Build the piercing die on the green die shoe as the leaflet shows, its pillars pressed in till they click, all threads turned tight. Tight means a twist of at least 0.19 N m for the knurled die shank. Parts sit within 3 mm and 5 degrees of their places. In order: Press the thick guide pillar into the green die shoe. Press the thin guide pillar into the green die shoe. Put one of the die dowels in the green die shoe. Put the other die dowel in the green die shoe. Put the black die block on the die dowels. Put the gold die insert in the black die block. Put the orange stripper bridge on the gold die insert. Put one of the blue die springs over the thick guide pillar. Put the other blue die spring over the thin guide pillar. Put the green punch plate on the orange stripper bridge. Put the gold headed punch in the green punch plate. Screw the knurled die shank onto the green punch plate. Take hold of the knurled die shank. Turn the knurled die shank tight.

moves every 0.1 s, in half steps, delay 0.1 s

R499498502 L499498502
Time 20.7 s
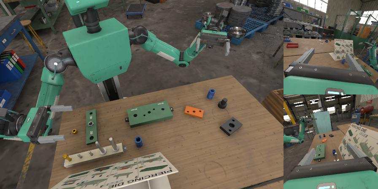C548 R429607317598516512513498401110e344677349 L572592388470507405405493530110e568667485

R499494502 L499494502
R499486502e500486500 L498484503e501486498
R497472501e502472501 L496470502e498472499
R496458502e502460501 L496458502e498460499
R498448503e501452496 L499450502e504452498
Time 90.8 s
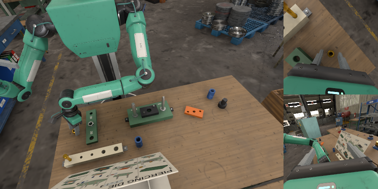C548 R381573342597516482482499402110e309642398 L398673344480595476423500564050e496623389

hold
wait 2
L501498502500500500460
L501498502500500500460
L501498502500500500460
L501498502500500500473
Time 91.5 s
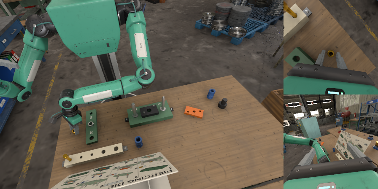C548 R381573342597516482482499402110e309642398 L398673344480595476423500564023e496622389

hold
hold
L501490502
L503476503
L513460514500498500500
L529448531500496500500
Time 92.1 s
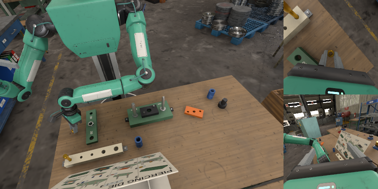C548 R381573342597516482482499402110e309642398 L399667346480595476423500563022e498621388

L547448548500492500500
L561458563500488500500
L571472574500486500500
L575482579501486498500
L577490580502486499500
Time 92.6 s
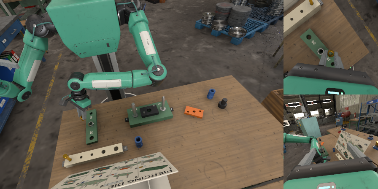C548 R381573342597516482482499402110e309642398 L414659361483595473417500555022e514621392

L578494578502486499500
L584494571500486500500
L590494565500486500500
L597494554502484499500
L603494541502482499500
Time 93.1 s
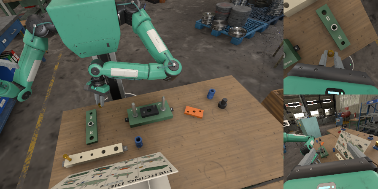C548 R381573342597516482482499402110e309642398 L439657379487595472409500542022e535622404

L605494526501484498500
L607494512500484500500
L607494497500484500500
L606492484500484500500
L605492476501484498500
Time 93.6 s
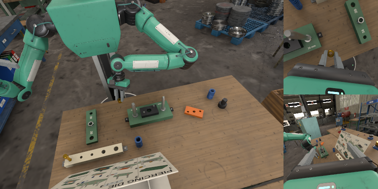C548 R381573342597516482482499402110e309642398 L464656380490595471405500530022e558616423

L603494467501486498500
L600494464500486500500
L597496465500486500500e547458555
L590498467498488499500e536466548
L581504471498490499500e527476543
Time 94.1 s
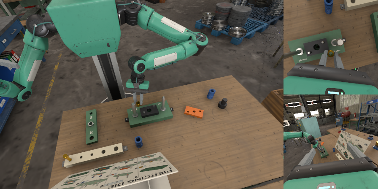C548 R381573342597516482482498402110e309642398 L493655369495595470401500517022e571607438

L562510478500492500500
L539512486500494500500
L518512495
hold
hold
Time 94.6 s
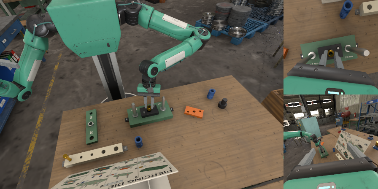C548 R381573342597516482482499402110e309642398 L500658367496595470401500514022e574605444

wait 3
L498498499
hold
L498498501
hold
hold
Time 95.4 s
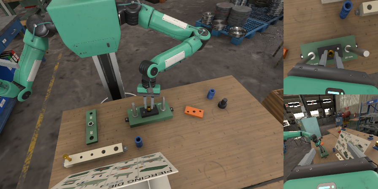C548 R381573342597516482482498402110e309642398 L500658366496595470401500514022e573605443

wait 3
L501506504
L500512506498500499500
L500516506
L501516504
L501516502
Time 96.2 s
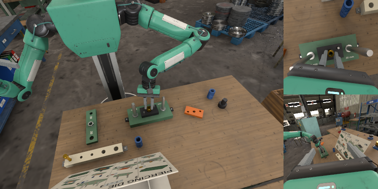C548 R381573342597516482482498402110e309642398 L500661367496595469401500514022e573606444

L499512502
L499508502
hold
hold
hold
L499498502500500500540
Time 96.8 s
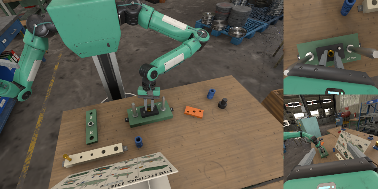C548 R381573342597516482482498402110e309642398 L500663367496595469401500514022e573607445

L499498502500500500540
L499498502500500500540
L499498502500500500530
hold
hold
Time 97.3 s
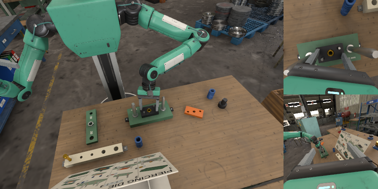C548 R381573342597516482482499402110e309642398 L500663367496595469401500514076e573607444

L501488502
L501470502
L501450502
L499432502500498500500
L501414502
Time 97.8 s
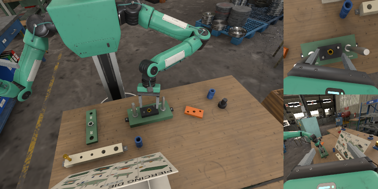C548 R382573342597516482482498402110e309642398 L500654367496595469401500513076e574604444

L506398502500496500500
L510390501501494498500e505454481
L512390501501494498500e505450481
L514390502500492500500
L520390502500488500500
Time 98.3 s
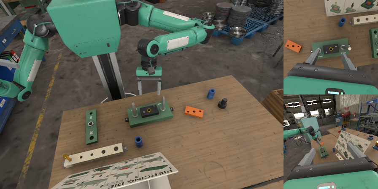C548 R381573342597516482482499402110e309642398 L503626367498595469400501508076e576592440

L531394500502482501500
L541398501502476501500
L552410500502470501500
L558428500502464499500
L564452501502462499500
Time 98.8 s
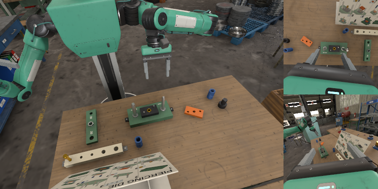C548 R381573342597516482482498402110e309642398 L516600367506596471402500480076e577582440

L564472501502462501500
L564490501502462501500
L563504503502462501500
L563516503502462501500
L563524503502462501500
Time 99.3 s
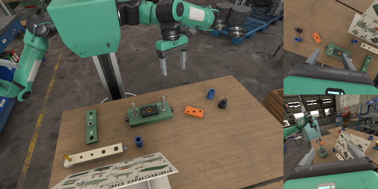C548 R382573342597516482482499402110e309642398 L532599367513596476413500451076e580581447

L563532503502462501500
L564540501500462500500
L562550503500464500500
L560560502502464501500
L553568503502466501500e503510519
